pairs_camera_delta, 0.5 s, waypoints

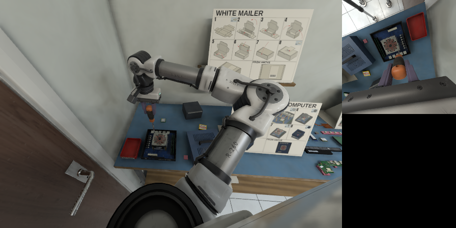R -99 -12 541, 1 70 71, -99 -11 13, 31. Base. Head -16 45. Camera 622, 0 -71 -71

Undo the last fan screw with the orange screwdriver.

position x=-2 y=-2 z=+1 rotation rx=+0.6 ry=+47.1 rz=+48.0 grip=-10 | head pan=+0.1 tilt=+0.0
